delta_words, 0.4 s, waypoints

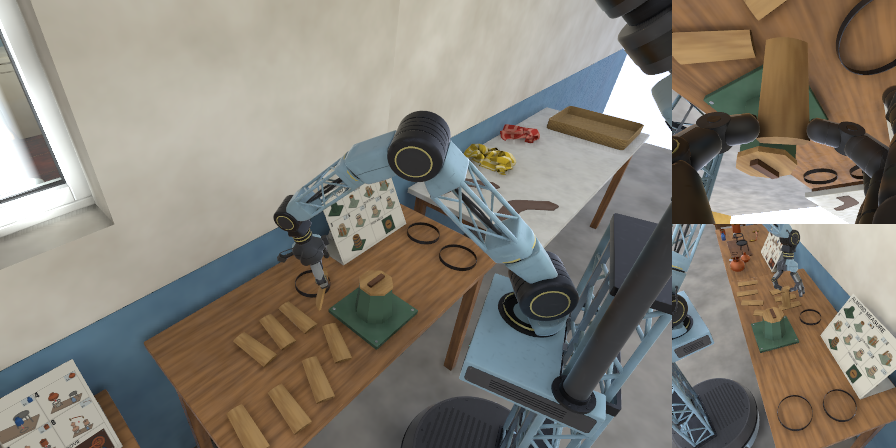R -30 937 996, 32 94 7, -21 0 98, 41, tips 0 -34 159, 30 99 175, 0 31 161, -30 94 176. Base. Camera 1130, 1 59 81, 100 -2 0

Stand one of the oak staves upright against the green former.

R right 80 down 20 away 60 tipnear 1 cw 33 tipright 6 close 15t500507497i500496502m500488495r500501500 B500500500
